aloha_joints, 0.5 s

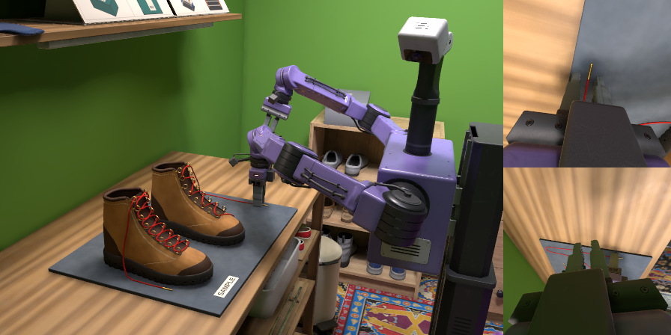R joints 100 67 104 91 -45 -114 146, 555 -356 192, 29 18 -94, -94 -11 -31, 14. L joints 102 -20 70 46 -35 -97 -86, 509 -160 22, 0 0 -100, -5 100 0, 22. Torso joints 603. Base. Camera 58 1267 671, 30 -89 -34, -94 -33 4
[1.786, -0.346, 1.218, 0.806, -0.609, -1.697, -1.493, 0.24, 1.744, 1.166, 1.820, 1.594, -0.791, -1.997, 2.554, 0.15, 0.603, 0.000, 0.000, 0.000]

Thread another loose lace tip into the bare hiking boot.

[1.784, -0.352, 1.218, 0.795, -0.605, -1.702, -1.494, 0.05, 1.743, 1.166, 1.820, 1.594, -0.791, -1.997, 2.553, 0.15, 0.603, 0.000, 0.000, 0.000]
